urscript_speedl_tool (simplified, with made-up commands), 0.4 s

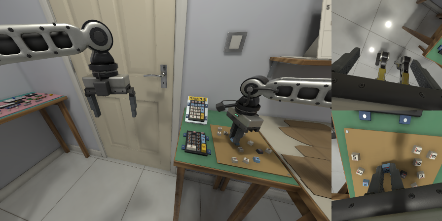R 275 309 335, 0 100 0, -8 0 100, 15. L -165 183 316, 0 100 0, 100 0 0, 110. Base. Camera 356, 0 48 88, 100 0 0

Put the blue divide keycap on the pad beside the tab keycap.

right: speedl(in_tool([0.218, 0.114, -0.005, 0.01, 0.01, -1.98]), a=5)
right: rq_move(255)
left: speedl(in_tool([0.000, 0.000, 0.000, 0.00, 0.00, 0.00]), a=5)
left: rq_move(0)
set_base([0.000, 0.000, 0.000])
